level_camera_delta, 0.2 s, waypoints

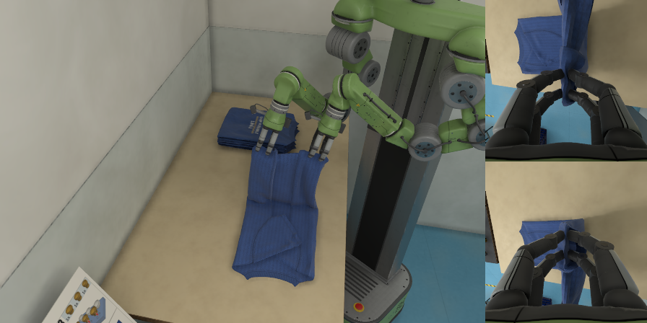R 79 848 1174, -29 94 -16, 16 21 96, 0, tips 19 -8 146, 18 8 146, -18 8 147, -18 -8 147. L 256 849 1141, -29 94 -15, 16 21 97, 2, tips 19 9 146, 18 -10 146, -18 -10 146, -18 9 145. Base. Camera 1130, 0 61 79, 100 -1 0

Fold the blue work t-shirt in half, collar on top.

R499501496500500500501t499525484i500462474m500460472r500537474 L499501496500500500498t500475486i500537477m500535478r500467479 B501500500
